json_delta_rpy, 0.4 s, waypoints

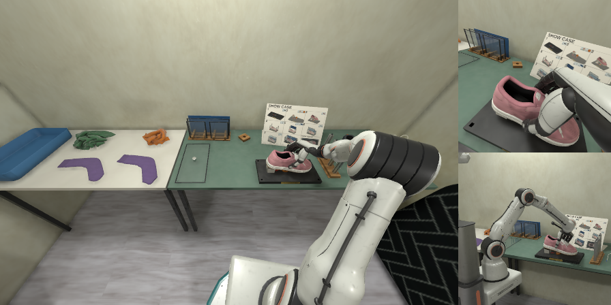R 712 -78 116, 2 43 -90, 97 19 12, 71, tips 20 18 177, 30 109 178, 6 111 178, -18 114 173, -39 114 155. Base. Camera 25 168 763, 72 12 -68, 16 -99 0

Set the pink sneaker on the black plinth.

{"arm": {"position": {"x": 0.1, "y": -0.3, "z": -3.7}, "rotation": {"roll": -0.1, "pitch": 0.0, "yaw": -0.4}, "grip": 0.41, "thumb": {"thumb_x": 1.0, "thumb_y": 41.0, "thumb_z": -9.0}, "index": {"index_x": -0.7, "index_y": -21.1, "index_z": -3.9}, "middle": {"middle_x": -0.4, "middle_y": -11.4, "middle_z": -3.2}, "ring": {"ring_x": 0.2, "ring_y": -5.5, "ring_z": -0.9}, "little": {"little_x": 1.0, "little_y": -2.3, "little_z": 0.1}}}
